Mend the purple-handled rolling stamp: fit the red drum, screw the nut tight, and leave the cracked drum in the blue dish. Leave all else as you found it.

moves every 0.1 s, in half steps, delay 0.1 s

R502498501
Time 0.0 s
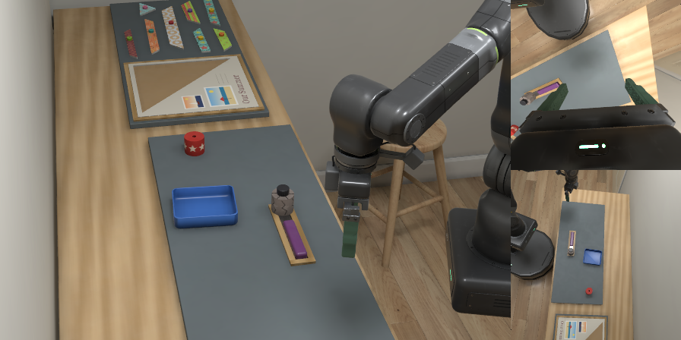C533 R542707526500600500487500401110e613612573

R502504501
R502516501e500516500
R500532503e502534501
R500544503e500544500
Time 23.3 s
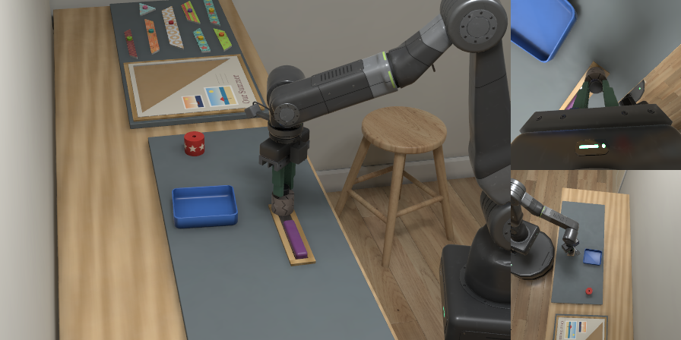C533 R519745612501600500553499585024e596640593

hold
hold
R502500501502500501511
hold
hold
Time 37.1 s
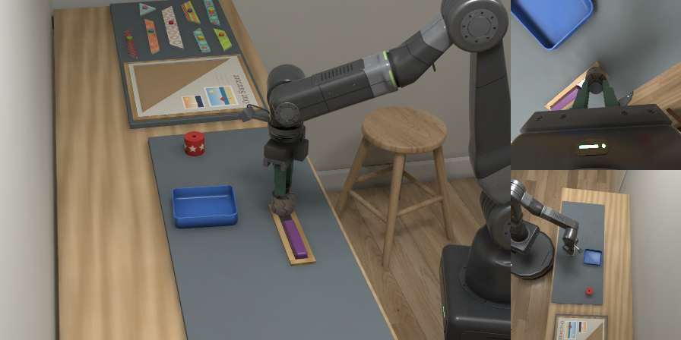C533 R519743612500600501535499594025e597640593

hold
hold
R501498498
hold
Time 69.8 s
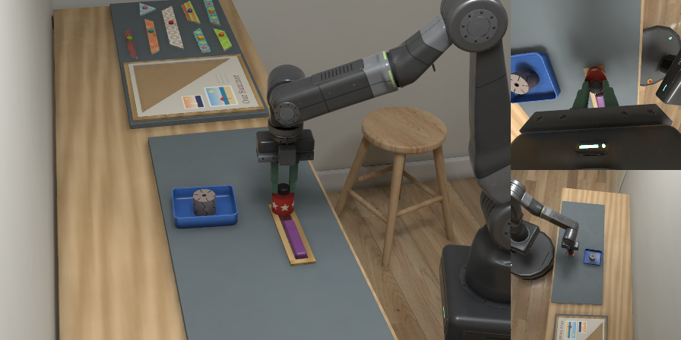C533 R519745612500600500599500489025e597640593

R500500500499614502500
R500500500500614500500
R500500500500614500500
R501500498500612500500
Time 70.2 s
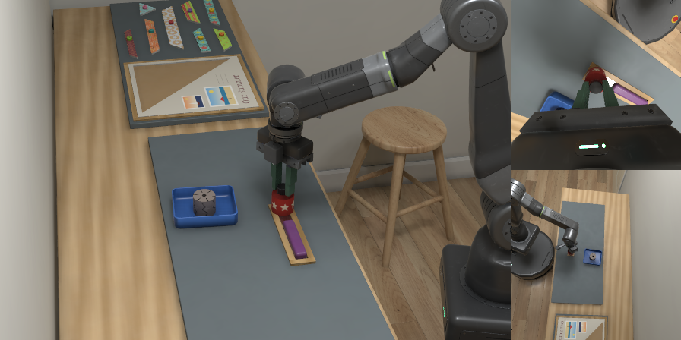C533 R519745612501600500566500425025e596640593

R503500500500612503500
R502500501500614503500
R500500500500614500500
R500500500500614500500
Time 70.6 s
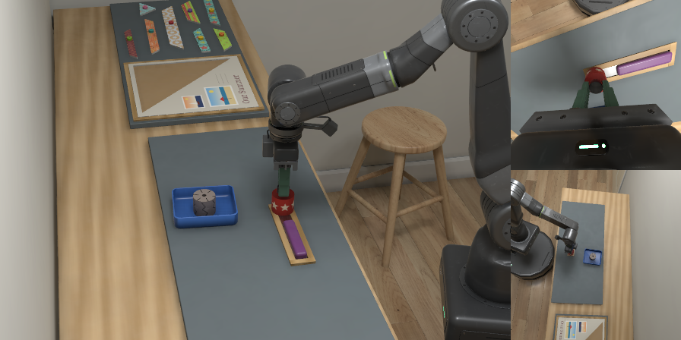C533 R519745612500600500489500401025e597640593

R500500500500614500500
R502500501500614500500
R502500501500614500500
R503500500502614501500
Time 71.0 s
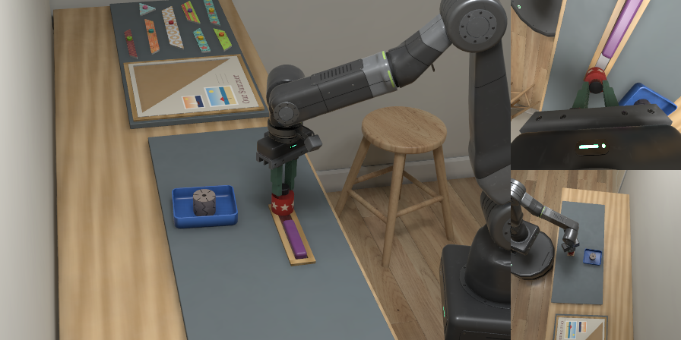C533 R518745612501600500413500450025e596640593

R503500500502614501500
R502500501500612500500
R502500501500612500500
R502500501500614500500
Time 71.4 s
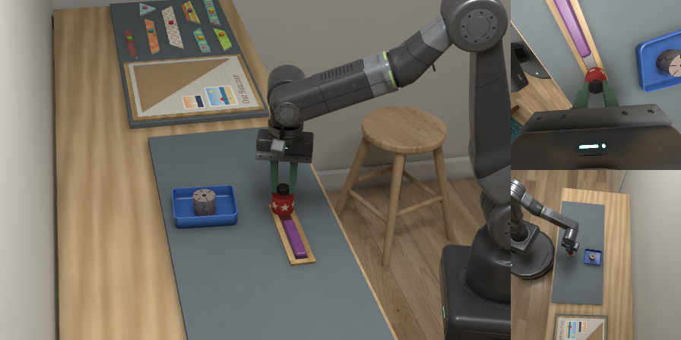C533 R519745612500600500405500531025e597640593

R503500500500614500500
R501500498500588500500
R501500498500544500500
hold
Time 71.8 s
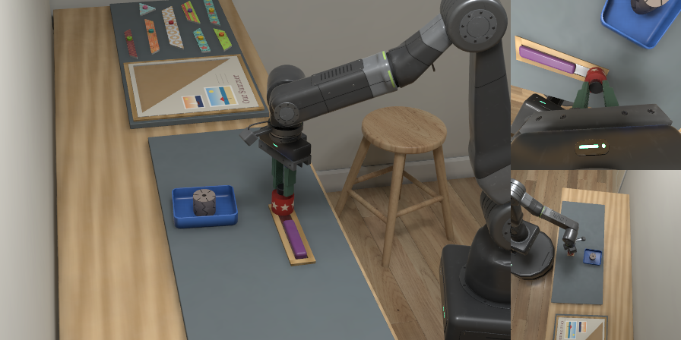C533 R519745612500600500444500583025e597640593

hold
R502500501500500500511
hold
hold
hold
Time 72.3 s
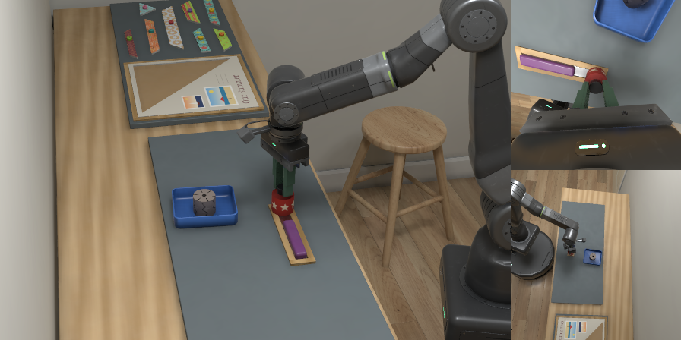C533 R519745612500600500449500586028e596640593

hold
R501498498
R501498498500492500500
R501498498500454500500
R503498500500412500500
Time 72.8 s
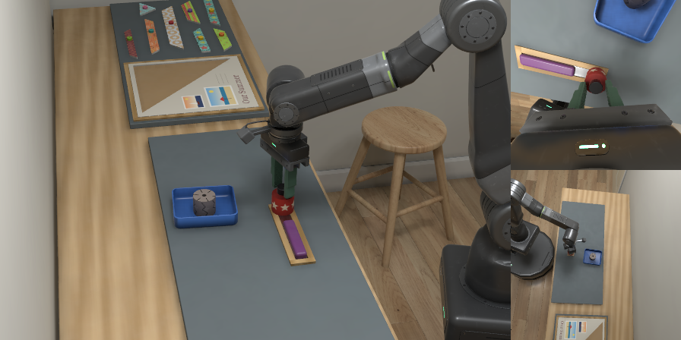C533 R518745612501600500447500585036e596640593

R502498501500390500500
R502500501499386502500
R502500501499388502500
R503498500500388500500
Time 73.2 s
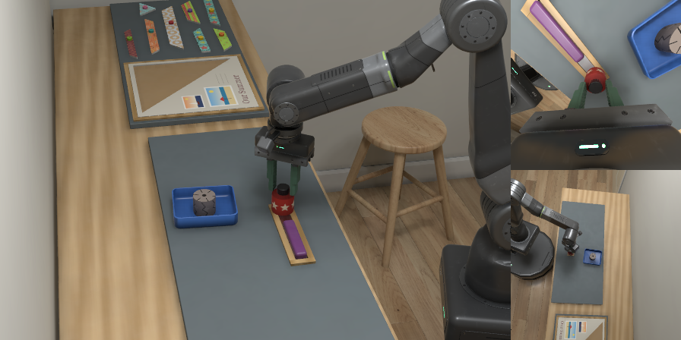C533 R518745612500600500404500528036e597640593

R501498498500386500500
R501500498500386500500
R502500501500386500500
R503498500500386500500
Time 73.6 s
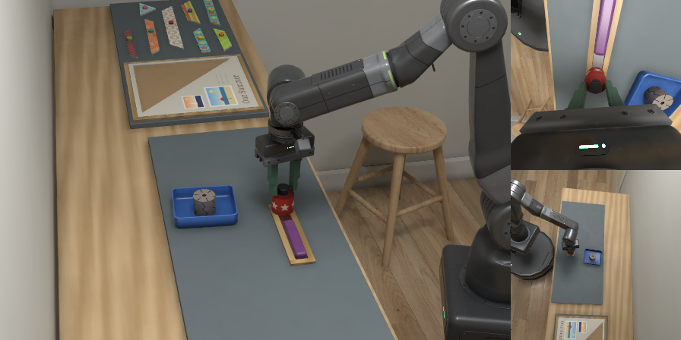C533 R519745612500600500421500439036e597640593

R501498498500386500500
R501498498500388500500
R502500501500388500500
R502500501502386501500
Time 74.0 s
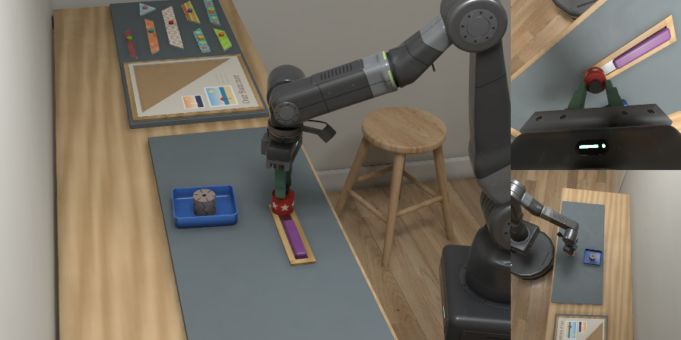C533 R518745612500600500482500402036e597640593

R502500501502386501500
R503498500500386500500
R503498500500386500500
R501498498500386500500
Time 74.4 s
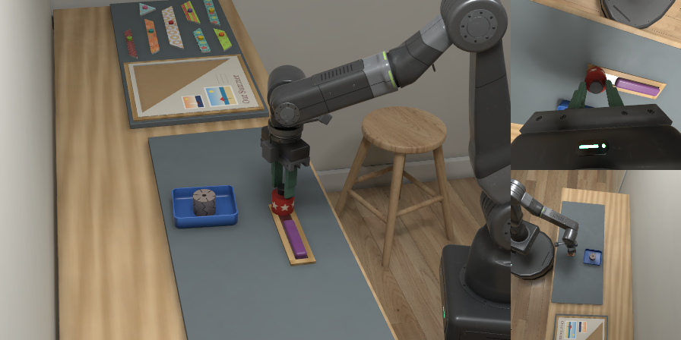C533 R519745612500600500569500427036e597640593

R501498498500388500500
R502500501500388500500
R502500501500386500500
R502500501500386500500
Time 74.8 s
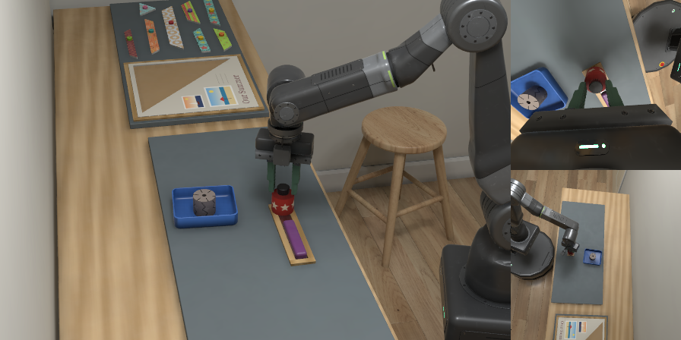C533 R519745612500600500600500492036e597640593

R501498498502386501500
R501498498502394501500
R503498500500434500500
R502500501500476500500
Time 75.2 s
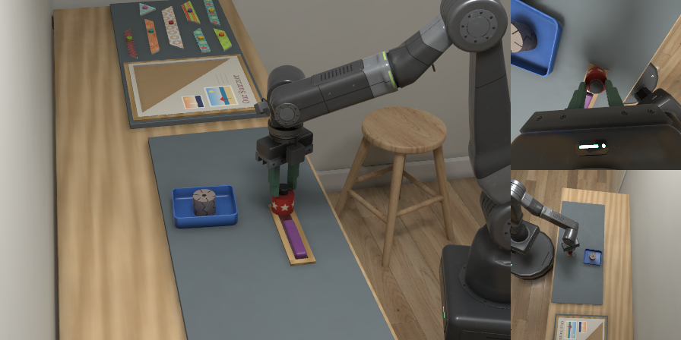C533 R518745612500600500574500567036e597640593

hold
hold
R503498500500500500465
hold
hold
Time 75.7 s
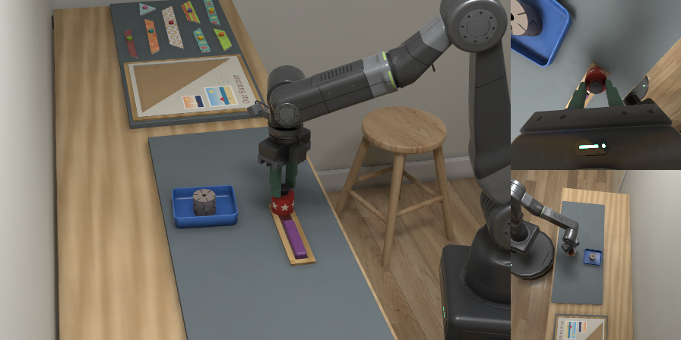C533 R519745612500600500566500575036e597640593

hold
R500498500500508500500
R500498500500546500500
R503500500499588502500
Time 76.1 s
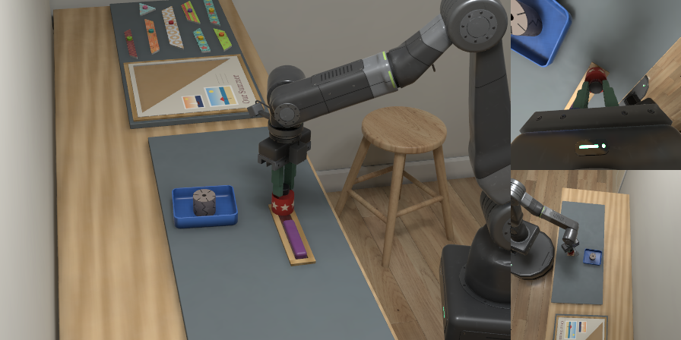C533 R519745612500600500568500574025e597640593

R503500500499610502500
R503500500500614500500
R501500498500614500500
R503500500500614500500
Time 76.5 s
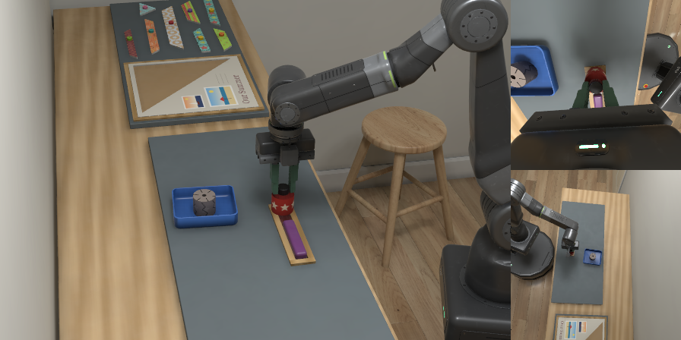C533 R518745612500600500600500499025e597640593

R503500500500614500500
R503500500500612500500
R502500501500612500500
R500500500500614500500
